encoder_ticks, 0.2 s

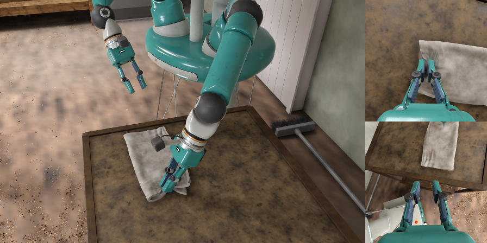R joints -24 50 95 43 28 -85, 506 149 841, 7 68 -73, 95 -26 -15, 28. L joints 29 55 59 8 39 -59, 664 441 747, 44 -17 -88, -36 -93 0, 6. Torso joints 452. Camera 1097 881 1421, -59 -53 -61, -68 73 2
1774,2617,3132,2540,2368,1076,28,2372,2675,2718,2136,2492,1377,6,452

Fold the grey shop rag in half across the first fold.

1774,2616,3133,2540,2368,1076,28,2366,2657,2730,2125,2498,1382,6,452
